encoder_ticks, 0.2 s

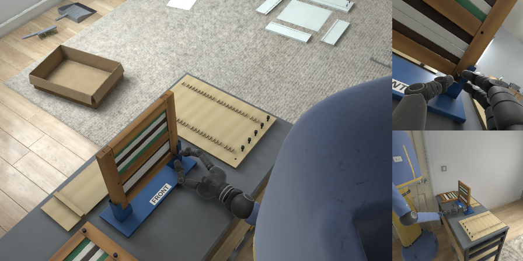R joints 37 7 -116 74 60 -11 109, 621 328 75, 71 70 3, 61 -64 46, 18, tips 0 -20 177, 15 18 178, -15 22 179. Torso joints 919. Base. Camera -196 295 1189, 65 -1 -76, -5 -100 -2
2467,2125,732,2887,2734,1922,3291,18,0,-20,177,15,18,178,-15,22,179,919,0,0,2048

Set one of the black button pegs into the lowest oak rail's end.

2469,2129,722,2893,2743,1920,3290,0,0,-10,173,15,12,176,-15,12,176,919,0,0,2048
